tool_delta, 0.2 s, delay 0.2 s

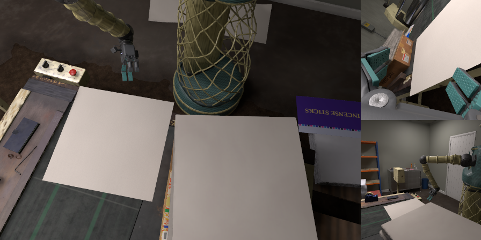R -215 1081 729, 17 25 -95, -38 91 17, 112. Camera 1196, 2 91 42, 100 -2 0

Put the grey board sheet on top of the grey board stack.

R496540494510524523500
